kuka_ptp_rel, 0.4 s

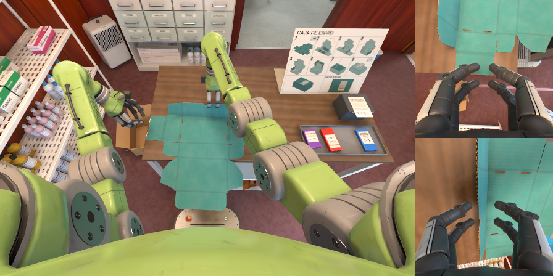R joints -17 48 15 34 53 -135 -112, 615 -25 95, -16 -1 -99, -99 1 16, 39, tips 19 -28 146, 18 27 146, -18 27 146, -18 -27 147. L joints 26 -7 82 29 87 -150 45, 494 287 133, 0 -44 -90, -100 -1 1, 16, tips 18 16 146, 18 -16 147, -18 -16 147, -18 16 147. Torso joints 731. Base. Head 0 63. Camera 99 2 738, 45 0 -89, 0 -100 0

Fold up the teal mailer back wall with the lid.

R: PTP_REL {A1 -0.90, A2 -16.59, A3 21.66, A4 1.35, A5 4.96, A6 -5.52, A7 36.57}
R: GRIP(55.3)
R: SET_thumb({thumb_x 0.0, thumb_y -2.2, thumb_z 0.0})
R: SET_index({index_x 0.0, index_y 2.5, index_z 0.0})
R: SET_middle({middle_x 0.0, middle_y 2.2, middle_z 0.0})
R: SET_ring({ring_x 0.0, ring_y -2.5, ring_z -0.1})
L: PTP_REL {A1 0.00, A2 0.12, A3 -0.15, A4 -0.02, A5 -0.04, A6 0.05, A7 -0.04}
L: GRIP(16.1)
